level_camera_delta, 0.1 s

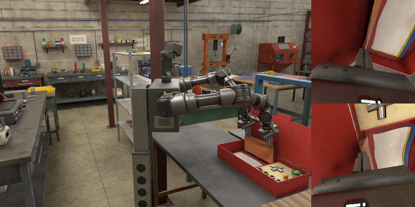R 675 622 1359, 25 96 9, -90 26 -34, 2. L 609 622 1530, 24 97 10, -90 26 -34, 2. Base. Camera 773, -1 25 97, 100 3 0

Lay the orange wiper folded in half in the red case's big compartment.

R500501500500500500498 L500500500500500500499 B500500500
